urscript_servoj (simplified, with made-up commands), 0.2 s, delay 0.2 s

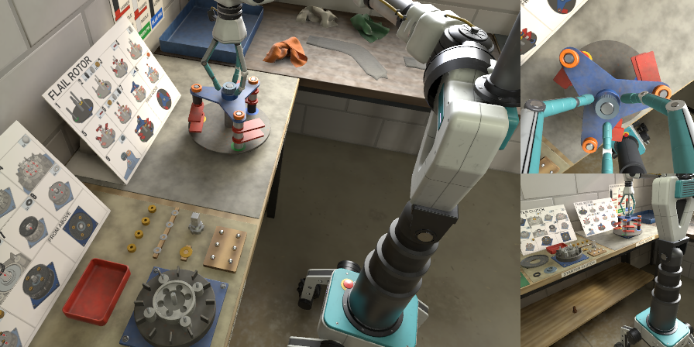R joints 100 47 -86 110 97 -97 -143, 575 -196 982, 0 0 -100, -89 -45 0, 49, tips 0 -31 200, 27 15 199, -27 15 199. Torso joints 306. Base. Camera 234 673 1624, 18 -66 -73, -95 -31 5
servoj([1.7506, 0.8216, -1.4941, 1.9139, 1.6920, -1.6946, -2.5025])
rq_move(183)
set_thumb([0.000, -0.031, 0.200])
set_index([0.027, 0.015, 0.199])
set_middle([-0.027, 0.015, 0.199])
set_torso([0.306])
set_base([0.000, 0.000, 0.0000])

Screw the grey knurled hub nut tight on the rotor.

servoj([1.7468, 0.8221, -1.4882, 1.9126, 1.6906, -1.6979, -2.5817])
set_thumb([0.000, -0.031, 0.199])
set_middle([-0.027, 0.015, 0.200])
